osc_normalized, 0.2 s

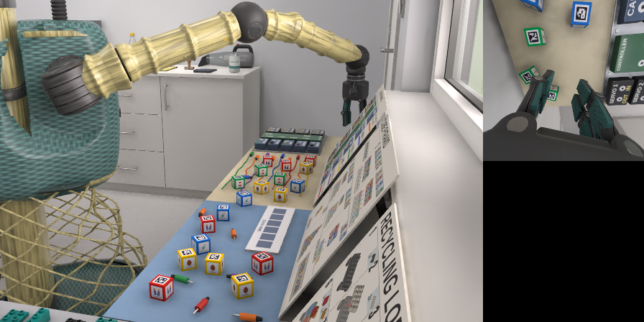R 1026 -70 790, 7 5 -100, -60 80 0, 44. Base. Camera 111 -1584 1168, 29 91 -29, 95 -30 0

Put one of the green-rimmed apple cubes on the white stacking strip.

[0.242, 0.094, -0.031, 0.103, -0.135, 0.011, 0.21, 0.000, 0.000, 0.000]
